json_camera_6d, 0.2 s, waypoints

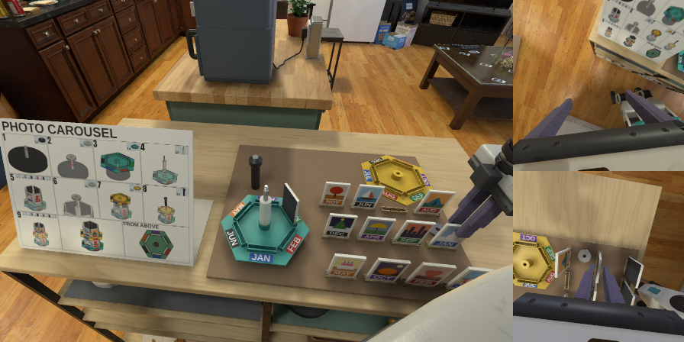R 426 114 528, 0 72 69, -11 69 -72, 21. L -472 85 162, 0 72 69, 90 -30 32, 128. Base. Head -26 44. Camera 1350, 0 -72 -69
{"right": {"position": [0.426, 0.114, 0.528], "rotation": [0.994, 0.078, -0.081, -0.112, 0.689, -0.716], "gripper": 0.021}, "left": {"position": [-0.472, 0.085, 0.162], "rotation": [-0.439, -0.624, 0.647, 0.899, -0.304, 0.316], "gripper": 0.128}, "base": [0.000, 0.000, 0.000], "head": [-0.454, 0.767]}

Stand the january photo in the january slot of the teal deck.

{"right": {"position": [0.426, 0.120, 0.534], "rotation": [0.994, 0.078, -0.081, -0.113, 0.690, -0.715], "gripper": 0.021}, "left": {"position": [-0.472, 0.086, 0.162], "rotation": [-0.439, -0.624, 0.647, 0.899, -0.304, 0.316], "gripper": 0.128}, "base": [0.000, 0.000, 0.000], "head": [-0.455, 0.767]}
